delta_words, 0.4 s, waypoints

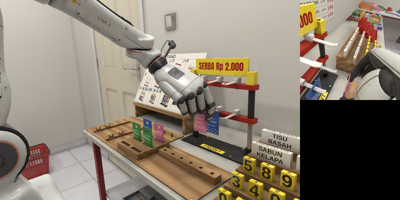R 148 211 673, 33 90 28, 60 3 -80, 28, tips 22 33 176, 22 99 178, 9 64 89, -14 61 80, -31 59 72. Base. Camera 376, -1 22 97, 100 7 0

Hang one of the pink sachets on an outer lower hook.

R right 57 down 28 near 15 tipright 1 close 15t501508499i501492499m500500500r500500500l501499500 B500500500
